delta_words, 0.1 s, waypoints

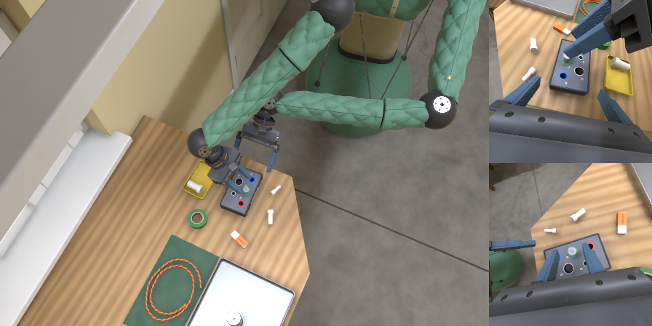R -85 1405 549, 50 82 -28, -48 0 -88, 44. L -59 1435 634, -31 64 -71, -92 0 40, 110. Camera 1496, -5 91 40, 100 6 0

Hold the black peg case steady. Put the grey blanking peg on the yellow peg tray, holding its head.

R right 8 down 39 near 3 tipaway 0 L left 8 down 38 near 18 cw 1
